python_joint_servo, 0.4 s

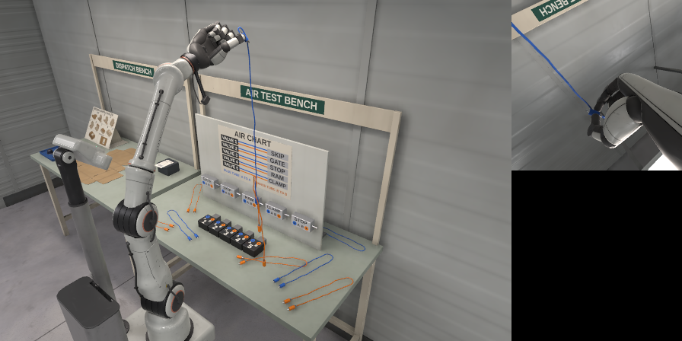R joints -17 -13 53 -49 37 -91, 505 -19 1928, 62 -63 48, 71 70 0, 0, tips 26 51 155, 27 79 157, 9 65 89, -14 62 79, -31 60 72. Torso joints 547. Base. Camera -394 -811 2063, 68 57 -46, 64 -77 -2
arm.servo_j([-0.289, -0.230, 0.933, -0.858, 0.653, -1.594])
arm.gripper.move(0.000)
arm.move_thumb(0.026, 0.051, 0.155)
arm.move_index(0.027, 0.079, 0.157)
arm.move_middle(0.009, 0.065, 0.089)
arm.move_ring(-0.014, 0.062, 0.079)
arm.move_little(-0.031, 0.060, 0.072)
torso.move(0.547)
base.move(0.000, 0.000, 0.000)

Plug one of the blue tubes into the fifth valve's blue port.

arm.servo_j([-0.291, -0.230, 0.932, -0.861, 0.653, -1.593])
arm.move_thumb(0.027, 0.073, 0.143)
arm.move_index(0.030, 0.059, 0.144)
base.move(-0.013, -0.093, -0.002)
